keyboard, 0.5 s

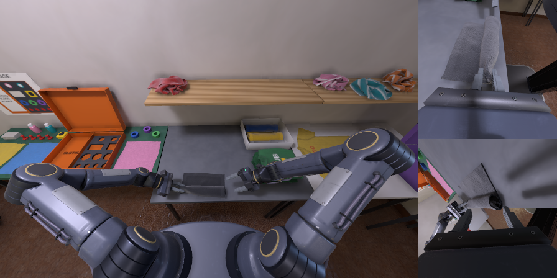R 123 692 306, -77 64 1, 57 68 -46, 72. L -145 740 304, 80 60 -1, -1 0 -100, 18. Base. Head 0 48. Camera 774, 0 74 67, 100 0 0

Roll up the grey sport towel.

R> a11 f1 s2 i41 q35 l1 L> x1
